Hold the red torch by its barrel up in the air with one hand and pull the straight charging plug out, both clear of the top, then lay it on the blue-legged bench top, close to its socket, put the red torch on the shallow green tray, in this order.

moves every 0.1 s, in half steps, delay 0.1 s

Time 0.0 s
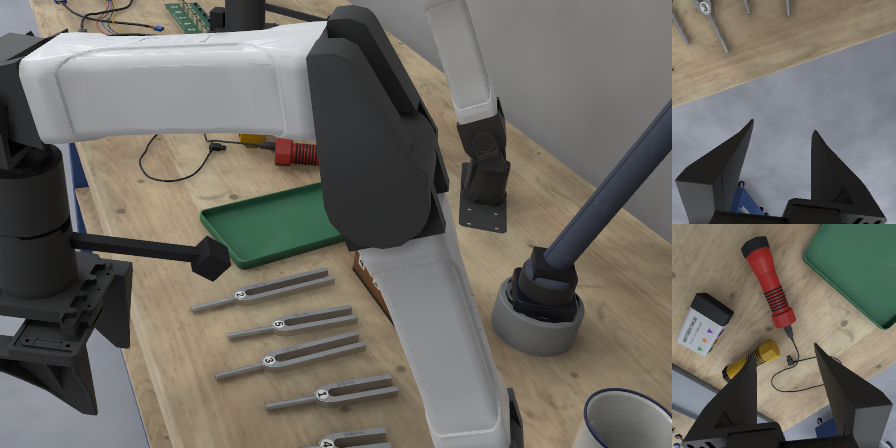C533 R488618509503600499483500401075 L463619363502600500483500401075

hold
R503500501501500502500 L501500506501502502500
R506502499500498504500 L502500519504506503495
R515506499501498511500 L508496540509516505500
R521508499502496517500 L513492569513524509496
R530510499502494523500 L518490587518530514500
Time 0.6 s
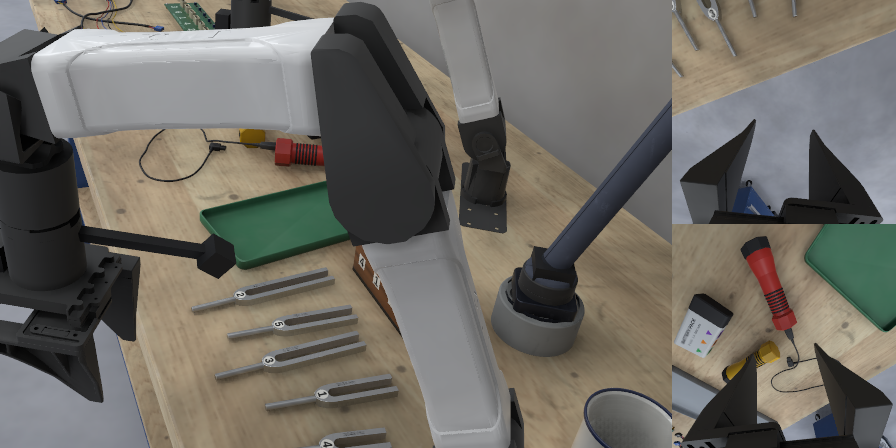C533 R490619509498600500484499401075 L464619368501600504476504403066

R537512498502492528500 L519492595519534515496
R541512498501492530500 L520494597519536515500
R542514495502492532497 L521494599518536514496
R542516495502492532500 L524492600519536513500
R545520496503492530500 L523490602519536513495
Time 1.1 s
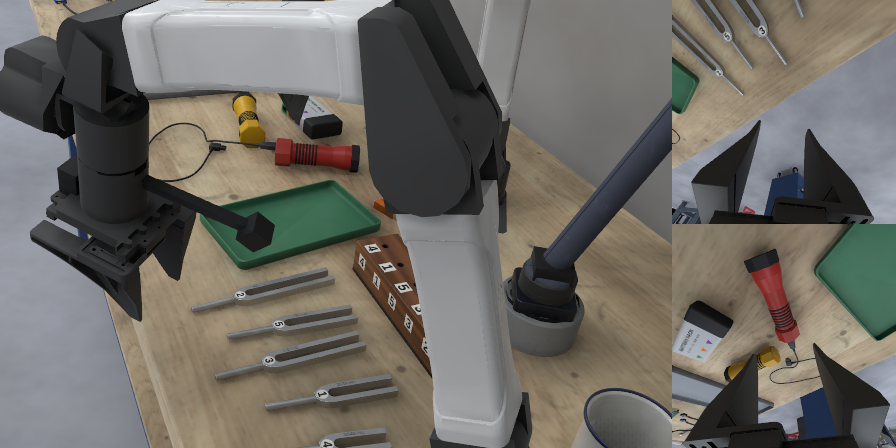C533 R499622508474596501491498400072 L468618392492598520449513415058

R543518497503492530500 L522490601520536515500
R542518495501490530500 L521490599520534515496
R538516495503490530500 L522488601520536515500
R533516495501492526500 L522488601519536515496
R527512496501494520500 L521488603519536515500
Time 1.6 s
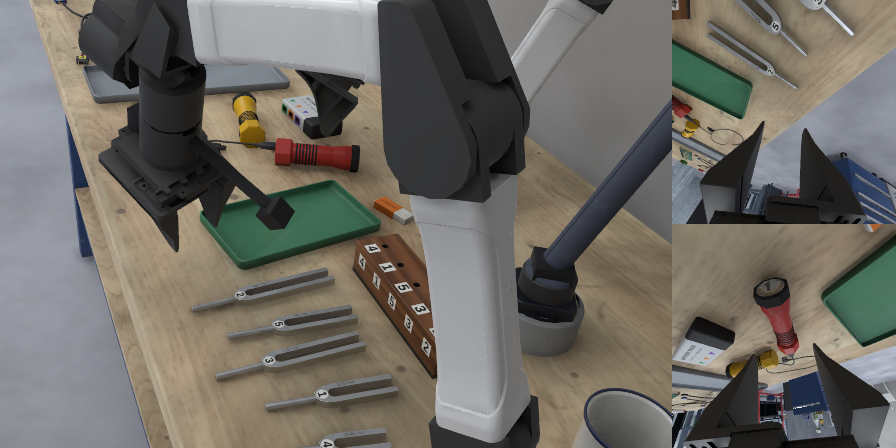C533 R509625507450587501498500400072 L473616417490591539424518438045

R519510498500496513500 L520492606519536513496
R509506500502498508500 L520494601519534513500
R504504500 L520496597518534514500
L517496581514528511500
L511498559511520508500
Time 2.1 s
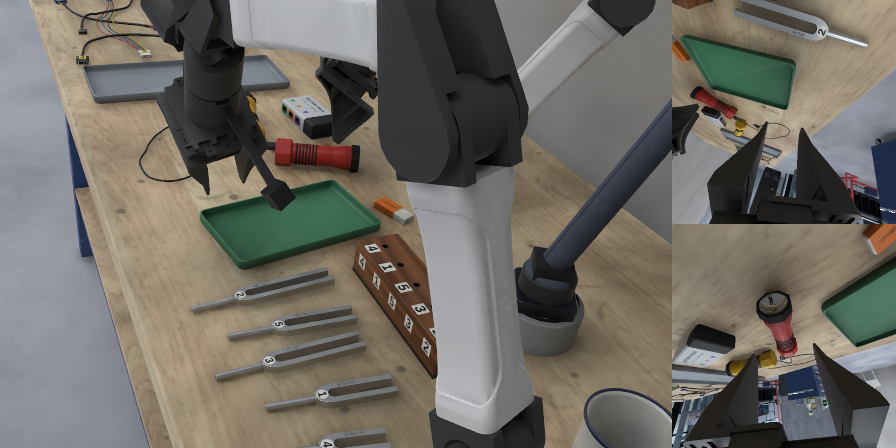C533 R512627507443582500500500400072 L478614441493583555408516465041

L508500534506512504500
hold
hold
L500500504
hold
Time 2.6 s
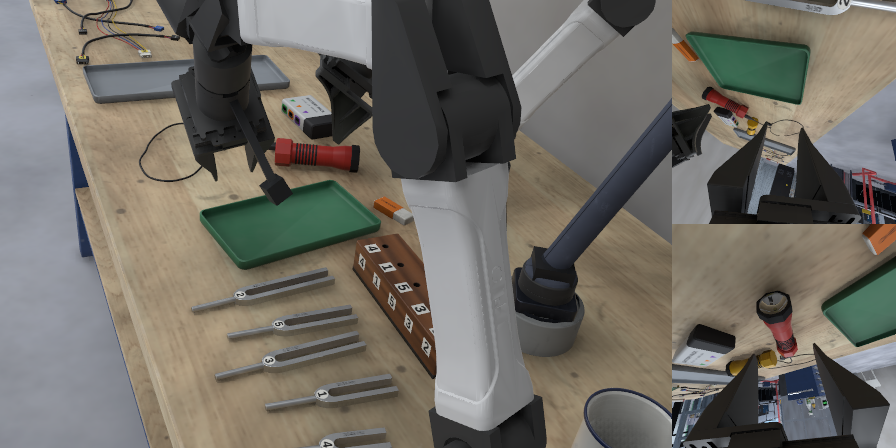C533 R512627507443582500500500400072 L480614446495581559405515471041

hold
R498506501
R494516501501500502495
R485532501501502502500
R478548500501502502492
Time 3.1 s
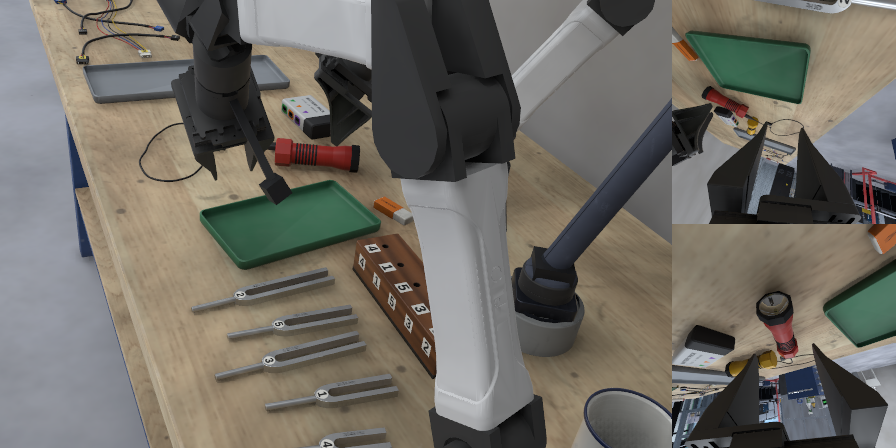C533 R511629507443582500500501400067 L479614446495581559405515471041

R475556499
R478554500
R482542500
R489530501
R496518500
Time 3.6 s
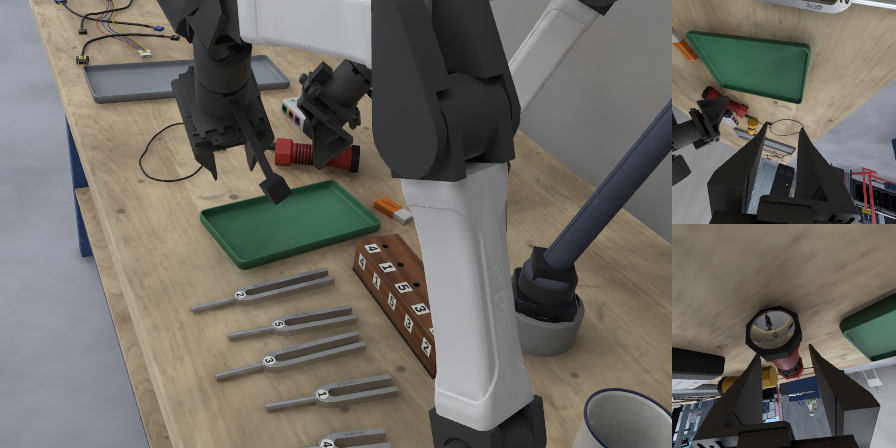C533 R506640507442581501500501400062 L479614446495581559405515471041

R499510498499500498497
R500504500499500498497
R500502500500500500460
R499500498500500500460
R500500500500502500463
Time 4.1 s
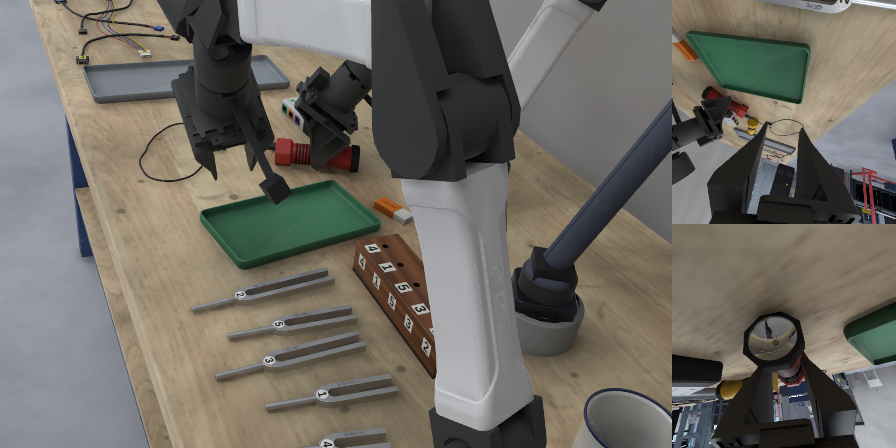C533 R505642507442582501500501400032 L479614446495581559405515471041

hold
hold
R500500500500500500500
hold
L501502502500502500500
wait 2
R500494500
R500486500
R499470503500498500500 L501502506503504501500
R494452505504492503500 L504502513505508502500
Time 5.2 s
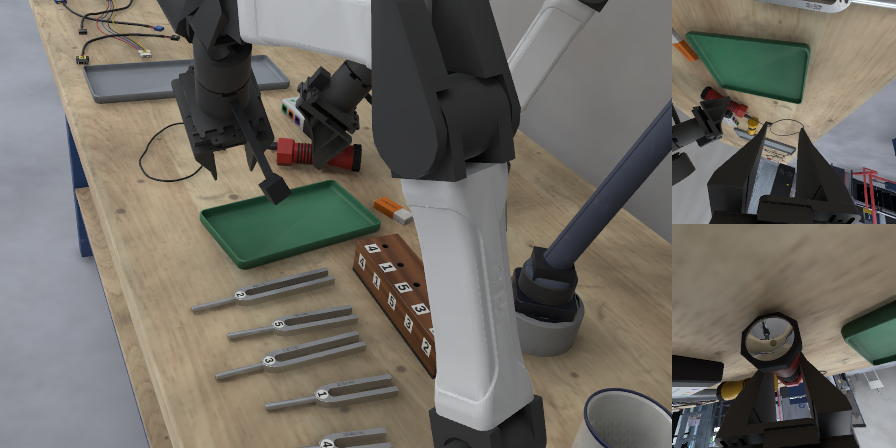C533 R506641507444583500499500400032 L479613446495581559405515472041

R486442507507484505500 L509502527507516505500
R483446510510474506500 L514502542511524510497
R484454512511466504500 L515500555515532513500
R486462513512464503500 L514500562518534514500
R486464513512462503500 L515500564518536514500
